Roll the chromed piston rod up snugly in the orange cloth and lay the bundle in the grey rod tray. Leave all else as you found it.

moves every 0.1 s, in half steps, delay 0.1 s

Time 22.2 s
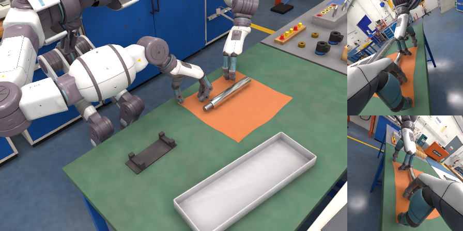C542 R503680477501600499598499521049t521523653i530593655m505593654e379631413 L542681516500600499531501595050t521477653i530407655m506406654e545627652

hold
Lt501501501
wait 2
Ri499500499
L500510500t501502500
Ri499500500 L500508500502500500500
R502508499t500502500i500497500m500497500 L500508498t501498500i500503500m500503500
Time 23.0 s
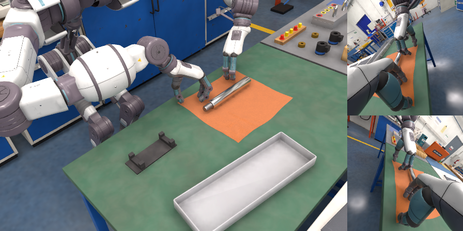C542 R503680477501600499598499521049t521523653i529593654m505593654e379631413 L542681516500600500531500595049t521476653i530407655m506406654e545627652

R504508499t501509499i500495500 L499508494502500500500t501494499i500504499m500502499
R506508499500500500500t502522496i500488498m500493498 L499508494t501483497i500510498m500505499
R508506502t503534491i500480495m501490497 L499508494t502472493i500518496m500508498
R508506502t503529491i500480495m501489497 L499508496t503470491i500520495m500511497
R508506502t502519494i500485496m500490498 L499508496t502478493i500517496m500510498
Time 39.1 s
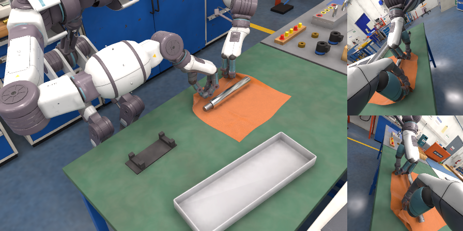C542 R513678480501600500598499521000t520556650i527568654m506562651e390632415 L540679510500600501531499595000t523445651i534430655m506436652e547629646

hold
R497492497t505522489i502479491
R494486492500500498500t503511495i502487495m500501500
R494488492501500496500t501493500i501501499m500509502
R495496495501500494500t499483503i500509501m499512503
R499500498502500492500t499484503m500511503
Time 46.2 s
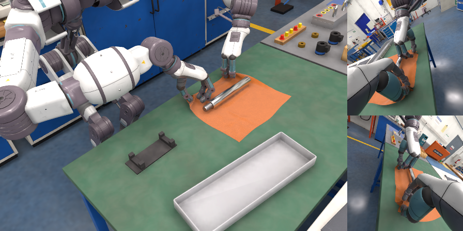C542 R505681476500600500598500521009t523551647i530576651m506584652e381635414 L540679510500600501531499595000t523445651i534429655m506436652e547629646

R505504503t501508498i500491498m500492499
R506506501i500491498m500494499
R506506499t501507498m500496500
R508508502t501508498i500491498m500496500
R508508502i500491498
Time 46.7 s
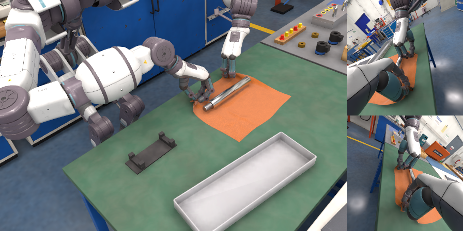C542 R507681477501600500598499521000t522556647i530570651m506573651e383635414 L540679510500600501531499595000t523445650i534429655m506436652e547629646

R508508502t503511497i500490497m500496500
R506508501t504511496i499490497m500496500
R508508502t504513495i499489496m500496499
R508508502t505515494i499488496m500495499
R508508500i500488496m500495499
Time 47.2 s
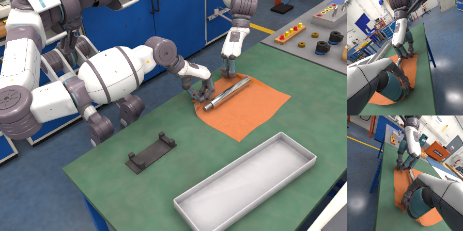C542 R509681478501600500598499521000t518557647i529566651m506569651e385635414 L540679510500600501531499595000t523445650i534429655m506436652e547629646

R508508500t506517493i500488496m500495499
R508510500t507518492i499487495m500495498
R506510501m500494498
Rt507519492
Ri500487495
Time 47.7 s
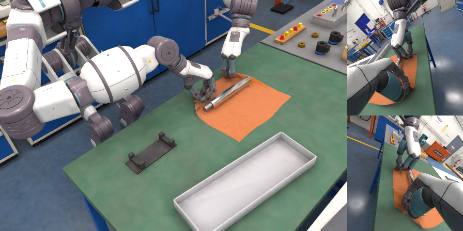C542 R510681478501600500598499521000t517557648i529565651m506567652e386635415 L540679510500600501531499595000t523445650i534429655m506436652e547629646

Rm501495498
Rt507520491i500486494
R502506499501500496500t506515494i499490496m501496498
R509500498502500492500t506511497i499493498m500497499
R507498496503500488500t505509497i500494498m500498499
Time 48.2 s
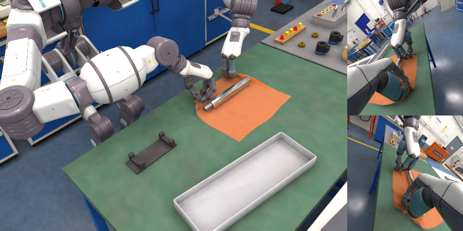C542 R511681478503600501598497521000t518557649i529565653m506567652e385636415 L540679510500600501531499595000t523445650i534429655m506436652e547629646

R499498496501500486500t504500500i500498499m500501500
R490500498501500488500t503489503i500505501m500505501
R490502500t503485504i500508502m500506502
R490504498
R492506498t501487503i500506501m500505501
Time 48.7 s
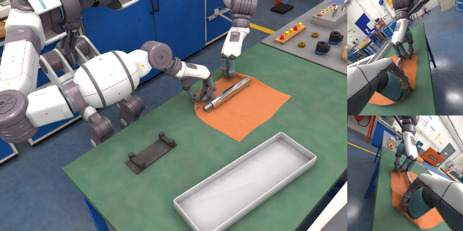C542 R510680477511599502597489521004t521548651i530573655m506573654e380638414 L540679510500600501531499595000t523445650i534429655m506436652e547629646

R490508498501500502500t501488502m500503500
R490508500t501484503i500505500m500505500
R488506499i500502500m500501500
R488506499500500502500t501483502i500504500m500504500
R488506497t501484502i500502500m500502500
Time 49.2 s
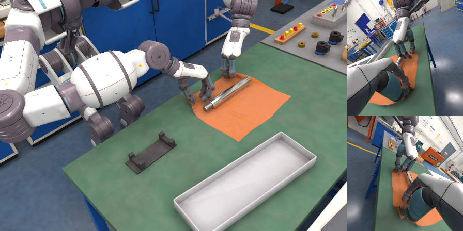C542 R507680477510600502597490521017t522540653i530578655m506578655e378638414 L540679510500600501531499595000t523445650i534429655m506436652e547629646

R488508497t501482501i500505500m500505500
R488506497t500487502i500502500m500502500
R488506497500500502500t500485501i500505500m500504500
R488506497i500503500
R488506497t500486500i500506500m500506500
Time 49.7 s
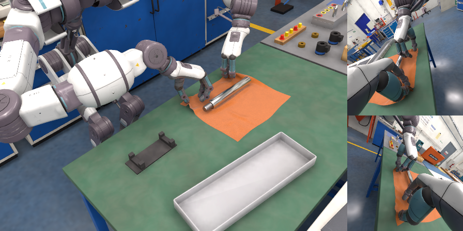C542 R505680476509600501597491521037t522526653i530584655m506584655e376637413 L540679510500600501531499595000t523445650i534429655m506436652e547629646

R488506497t500491501i500503500m500503500
R490506500t500490500i500505500m500505500
R492506500t500493500
Rt500494500m500503500
Rt500496501
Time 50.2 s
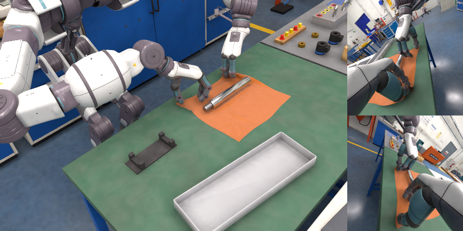C542 R503680476508600501597492521048t522521653i530590655m506589655e375637413 L540679510500600501531499595000t523445650i534429655m506436652e547629646

Rt500497501
R499506498500500500500t500498501
R500500500t500498501
R502494500500500500500t500499500
R506488501500500502500
R518490509498500508500t500503500
R529496517499500512500t500505500
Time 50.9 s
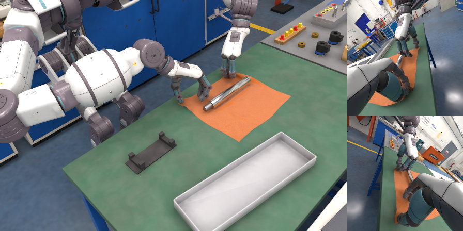C542 R503678476507600501598493521049t521521654i530590655m506590655e375636413 L540679510500600501531499595000t523445650i534429655m506436652e547629646

R526506519500500510500
R516510510499500506500
R505510503
hold
hold
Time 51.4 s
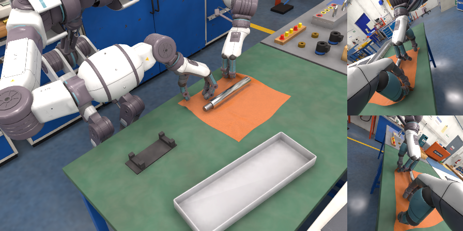C542 R508679479501600500598499521044t522525654i530590655m506590655e385636414 L540679510500600501531499595000t523445650i534429655m506436652e547629646

hold
hold
R500506500
R500512500
R500514500
R500514500
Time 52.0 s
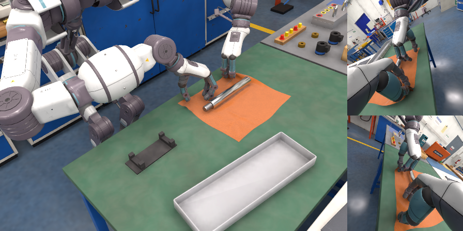C542 R508680479501600500598499521044t521525654i530590655m506590655e385636415 L540679510500600501531499595000t523445650i534429655m506436652e547629646

hold
Rt500501500
Rt500501499
R499514498500500500500
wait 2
R500512500t500502500
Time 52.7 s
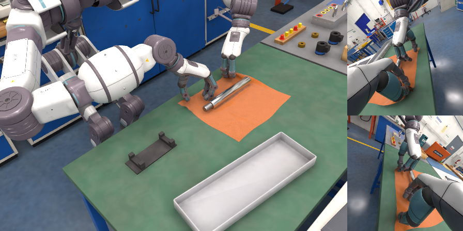C542 R508680479501600501598499521045t521525653i530590655m506590655e384637415 L540679510500600501531499595000t523445650i534429655m506436652e547629646

R500510500
R502508500t500503500i500498500m500498500
Rt501504500i500497500
R504506499500500502500t501515497i500489498m500494498
R506506499t502527493i500482495m500490497
R506506501t503531491i500479494m500489497
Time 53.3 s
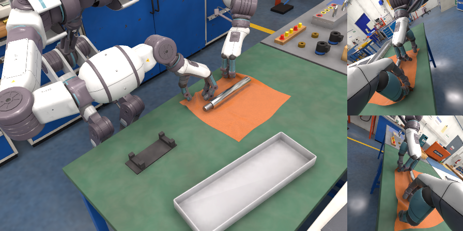C542 R508681479500600501598500521022t522539650i530580653m506584653e386637415 L540679510500600501531499595000t523445650i534429655m506436652e547629646

R506504501t502522493i500484496m500490498
R504502501t501513497i500490498m500492499
R504504501t501507499i500492499
R506506501m500496500
R506506501t500504499i499493499m500498501
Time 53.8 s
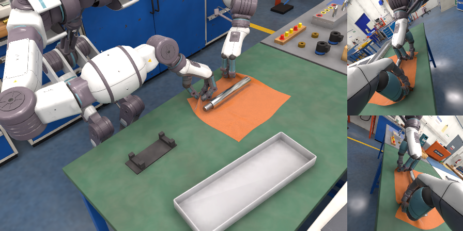C542 R510681479500600501598500521000t524553648i530571652m506572651e387637415 L540679510500600501531499595000t523445650i534429655m506436652e547629646

R506508501t499500501i499496500
Rt499497502i500498501m500501502
R502508500t499496503i500500501
Rt500496502i500502501
Rm500500501
R500508500t500495502i500503502
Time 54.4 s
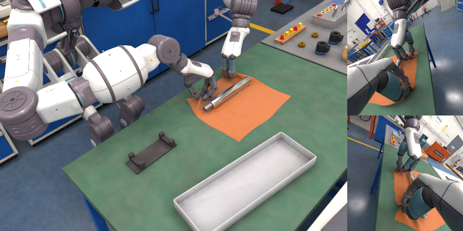C542 R511681480500600501598500521001t522549651i529569653m506572653e388637415 L540679510500600501531499595000t523445650i534429655m506436652e547629646

R508502502499500496500t499494502
R513500505500500490500i500503502m500501501
R507500504501500486500t499494501i500505501m500503501
R498502500503500486500t500498500i500503500m500502500
R492502498t500495500i500506500m500505500
R492502498t500497501i500502500m500501500
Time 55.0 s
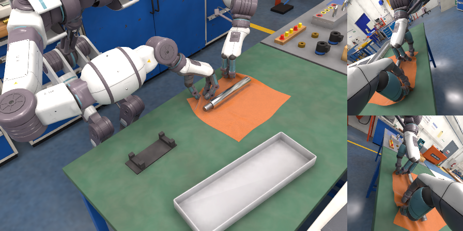C542 R512680480509600502597491521010t521543652i529574654m506574654e384640415 L540679510500600501531499595000t523445650i534429655m506436652e547629646

R492502498t500493501i500504500m500504500
R492502498m500502500
R492502500t500490501i500505500m500505500
R492502500t500486501i500507500m500507500
Rt500486500
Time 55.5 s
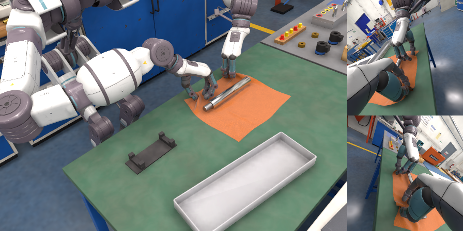C542 R510680480509600502597491521022t521537653i530580654m506580654e382640415 L540679510500600501531499595000t523445650i534429655m506436652e547629646

R496504499t500488500i500504500m500504500
hold
hold
Rt500496501
R500506500499498504500t500498501
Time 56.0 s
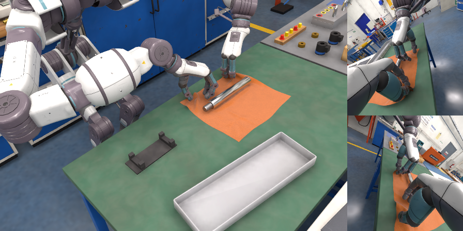C542 R510680480509600502597491521038t521527653i530585654m506585654e382639415 L540679510500600501531499595000t523445650i534429655m506436652e547629646

R502506500497498512500
R504506501497500514500t500499501
R504504501498500510500
Rt500503500i500498500m500499500
R502502499t500506499
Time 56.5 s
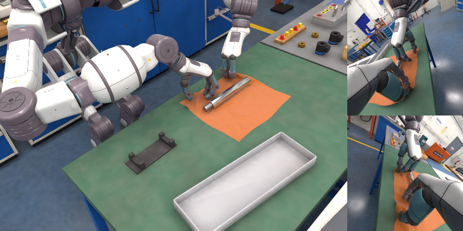C542 R510680480501600500598499522037t522527654i530585654m506585654e387637415 L540679510500600501531499595000t523445650i534429655m506436652e547629646

Rt501517497i500490498m500495499
R506502501t502528492i500483495m500491497
Rt503531489i500480493m500488496
R505500503t502522492i500486495m500490497
R504502501i500491497
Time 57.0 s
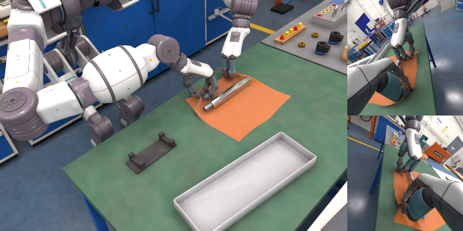C542 R511681480501600500598499522000t523552647i530570651m506573651e388638415 L540679510500600501531499595000t523445650i534429655m506436652e547629646

R504502501t501511497i500491498m500497500
R504504501t501508498i499491498m500498501
Rt500503500i499494499m500499502
Rt500499501i499496500m500500502
Rt500497502i500498500
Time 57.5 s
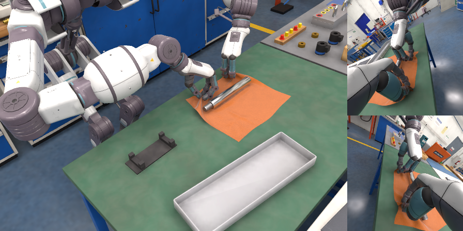C542 R511681480502600500598498522000t522551650i529569653m506570653e388638416 L540679510500600501531499595000t523445650i534429655m506436652e547629646

Rt500496502i500499500m500501501
Rt500495502i500500501
Rt500496502i500501501m500501501
R500500500t500495502i500502501m500501501
R500498500
R499494498
R499488498t500497501i500501501
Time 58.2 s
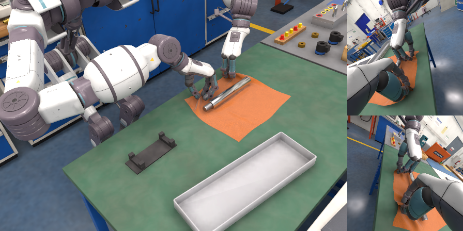C542 R512680480501600500598499522005t522546652i529570654m506571654e388638416 L540679510500600501531499595000t523445650i534429655m506436652e547629646

R500482498
R500484500t500495501i500505501m500505501
R500488500t500494500i500507500m500507500
R500494500m500506500
hold
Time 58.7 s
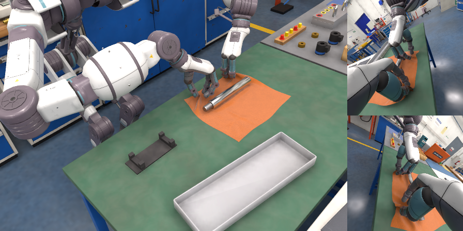C542 R511677480502600500598499522018t522539653i529577654m506577654e388636415 L540679510500600501531499595000t523445650i534429655m506436652e547629646

hold
R501500502500500498500t500498500i500502500m500502500
R507502506502500492500t500494500i500505500m500506500
R510506509503502486500t500493500i500507500m500507500
R504512509504502484500
R499514506504500484500
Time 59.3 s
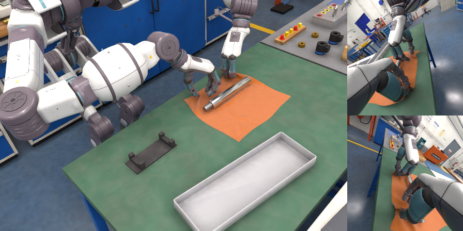C542 R513677481507600501597492521031t522532653i529584654m506584654e387639415 L540679510500600501531499595000t523445650i534429655m506436652e547629646

R498514501
R500512500
R501510502
R500510500t500500501
R494508499t500500501
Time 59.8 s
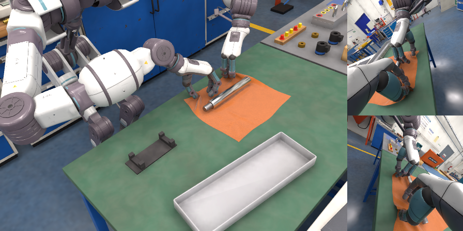C542 R513679482513599502597487521034t521531653i529585654m506585654e384642415 L540679510500600501531499595000t523445650i534429655m506436652e547629646

R487506495
R483506494
R481504493t501495501
R481506493
R483506494t500493501
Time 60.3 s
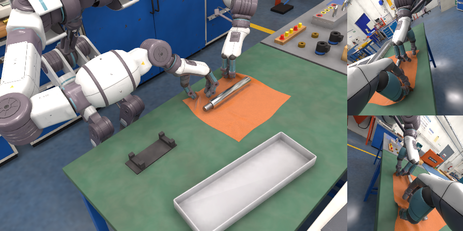C542 R510679481513599502597487521030t522534653i529585654m506585654e380642415 L540679510500600501531499595000t523445650i534429655m506436652e547629646

R485506494
R491506496t500493501
R499506498t500493501
R504506501t500493501
R505506503
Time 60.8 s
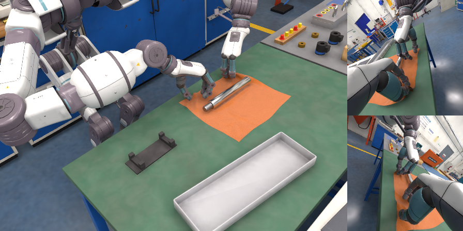C542 R508679480513599502597487521033t522532653i529585654m506585654e378642415 L540679510500600501531499595000t523445650i534429655m506436652e547629646

R505504503t499494501
R505504503
R507504504
R507504504
R507504504t501499500
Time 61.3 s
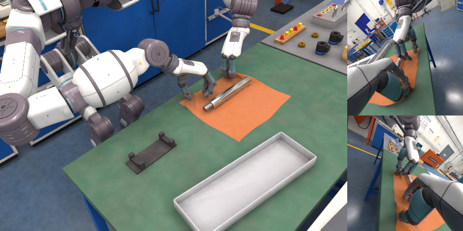C542 R509679481512599502597487521038t520526654i529585654m506585654e381642415 L540679510500600501531499595000t523445650i534429655m506436652e547629646

R507504504t502502500
R507504504
R509504504t502504499
R509502504t502504499
R507502504t501504499
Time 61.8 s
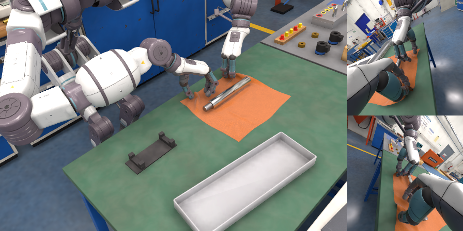C542 R511679482512599502597487521037t521528653i529585654m506585654e383642415 L540679510500600501531499595000t523445650i534429655m506436652e547629646

R505502503
R504500501
R502500500t499501500
hold
hold
R500502500
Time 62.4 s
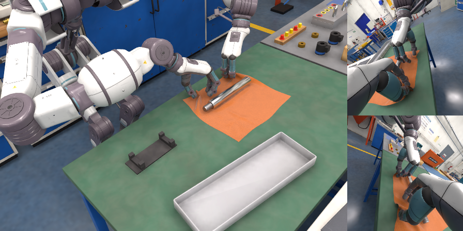C542 R512679482513599502597487521033t521531653i529585654m506585654e384643416 L540679510500600501531499595000t523445650i534429655m506436652e547629646

R502502500t500499500
R504502501
R506502501
R506502501
R505502503t500500501
R505502503t500501501
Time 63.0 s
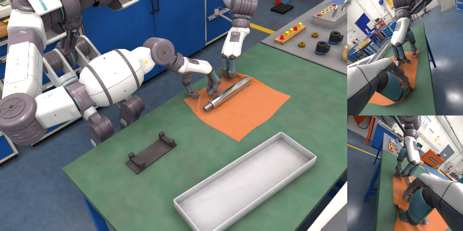C542 R513679483512599502597487521035t521530653i529585654m506585654e385643416 L540679510500600501531499595000t523445650i534429655m506436652e547629646

hold
R505504503
R505504503t501501500
hold
hold
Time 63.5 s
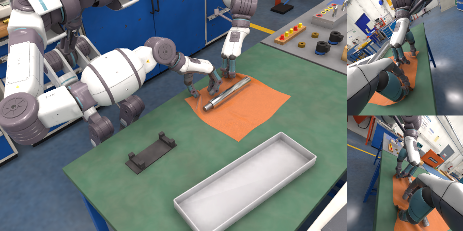C542 R514679483512599502597487521034t521530654i529585654m506585654e386643416 L540679510500600501531499595000t523445650i534429655m506436652e547629646

Rt501501499
hold
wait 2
R500500500501500502500
R498498500501500506500t501501500i500499500m500498500
R493498502498500508500t500501500m500499500
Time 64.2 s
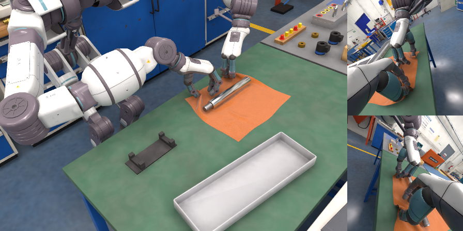C542 R514679483510599503597489521033t522531653i529585654m506585654e387642416 L540679510500600501531499595000t523445650i534429655m506436652e547629646

R489500503498500510500t500508499i500495499m500497499
R484502504498500510500t500499500i500499500m500499500
R485502502498500508500t500502500i500497500m500496500
R489502503t500501501i500497501m500496501
R496502501499500504500m500496500
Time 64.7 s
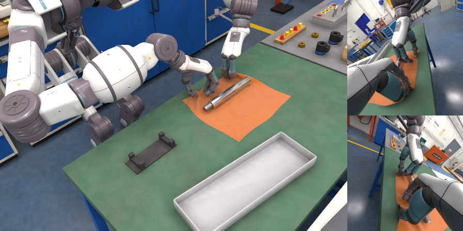C542 R510680484504600501598496521026t522535653i529581654m506581654e388640416 L540679510500600501531499595000t523445650i534429655m506436652e547629646

R498502501t500503500i500495500m500495500
R500502500499500504500t500504500i500494500m500495500
Rt500504500i500494500m500495500
R502500500500500502500t500504500
R500500500500500502500t499504500m500498500
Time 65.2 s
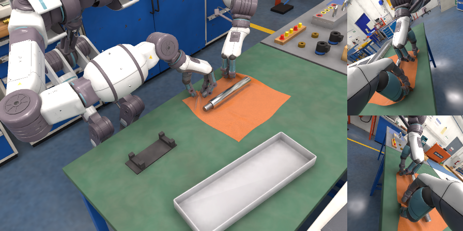C542 R510680484502600501598498521013t522540653i529574655m506574654e389640416 L540679510500600501531499595000t523445650i534429655m506436652e547629646

R500502500t499504500i500497500m500497500
Rt500504500m500497500
Rt501507498i500494498m500497499
Rt502518494i500487495m500494497
Rt503527489i500481492m501490496
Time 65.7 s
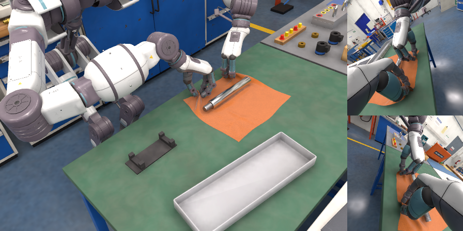C542 R510680484501600500598499521002t522547652i529568654m506570654e389640416 L540679510500600501531499595000t523445650i534429655m506436652e547629646

Rt503527488i500481492m501491496
hold
Rt504526488m500494497
Rm500493497
hold
Ri495482492
R500498500t503526489 L500498500
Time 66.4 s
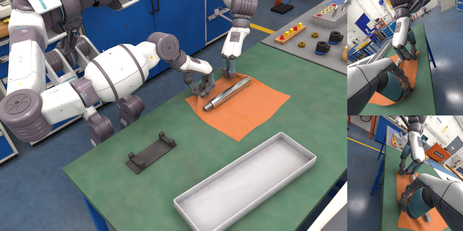C542 R510680484501600500598499521000t522552651i534565653m506565652e389640416 L540679510500600501531499595000t523445650i534429655m506436652e547629646

R503490497 L503492495
R508480492m500493497 L509484490
R514470483t503526488i495481492m500492497 L514478483
R520464476t503527488i495480491e511476499 L519472480
R524462471m501493497e511472499 L524470477
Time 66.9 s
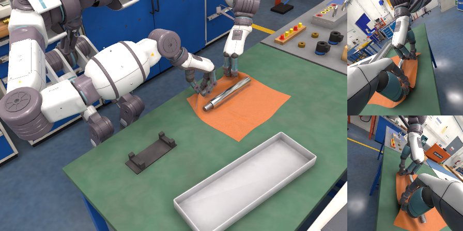C542 R513675481501600501598499521000t522552651i535565654m505563652e391637416 L543675507500600501531499595000t523445650i534429655m506436652e548628642

R524464469i494480491m501493497 L526472478
R527472467 L527478474
R529480464m501492496 L529484472
R534488461t506527488i498478490 L530490468
R535492459i500478490 L531494466
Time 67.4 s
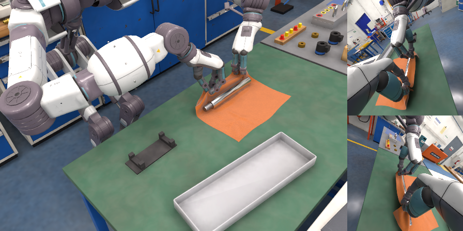C542 R520669473501600501598499521000t519554651i530566654m505564653e394633416 L550670500500600501531499595000t523445650i534429655m506436652e550627635

R534498461 L529498468
R531502464m501490495e516494504 L526502471t502475488e508496469
R528508470t506527487 L523508475
R523512473i498477490 L520510478
R520516478 L517514482
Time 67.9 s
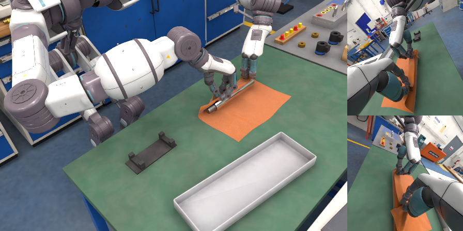C542 R527669464501600501598499521000t519554651i530566655m505565654e397633417 L556671493500600501531499595000t523445651i534429655m506436652e551628627

R517520482 L514516485
R514520487t507528487i500477489 L511518488
R508520492 L508518494
Rm502490495
hold
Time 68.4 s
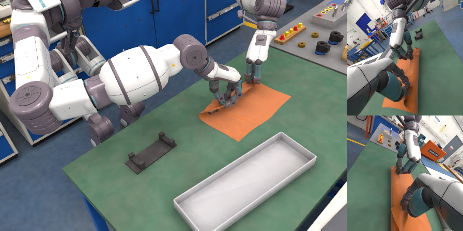C542 R530674461501600501598498521000t518553651i530565655m505565654e399635418 L558673491500600501531499595000t523445651i534430655m506436652e552629624

R500504498
Rt506525489i499479491
Rt506528487i499477490
Ri499477489
hold
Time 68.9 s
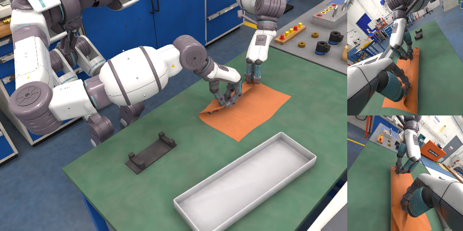C542 R530674461502600501598498521000t519553652i530565655m506565654e398635418 L558673491500600501531499595000t523445651i534430655m506436652e552629624

Rt506526488i499479490
Rt505519492i499484493m500493496
R502502500t504513495i499488495m500495497
Rt504516494i498486494m500493497
Rt505513496i499488495m501495498
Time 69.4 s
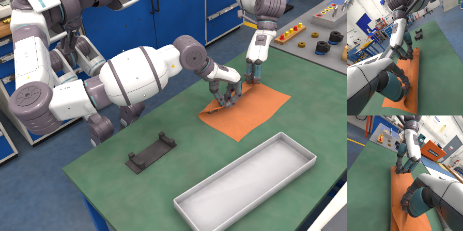C542 R530674461502600501598498521000t518552652i530566655m506565654e399636418 L558673491500600501531499595000t523445651i534430655m506436652e552629624

Rt504512496
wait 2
Rt504513495
Rt505514495i500487495
Rt505515495i500486495m501494497
hold
Rt505519492i498484493m500493496
Rt505522491i497482492m500491496
Rt505526489i497480491m501490495
Rt505520492i499483493m501493496
Rt505513495i502487495m501495497
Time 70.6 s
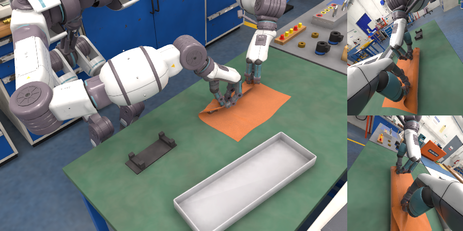C542 R530674461502600501598498521000t517552652i526566655m505565654e399636418 L558673491500600501531499595000t523445651i534430655m506436652e552629624

hold
Rt505514495
Rt505515495m501494497
hold
Rt504513496i499488496m501495498
hold
Ri499488495
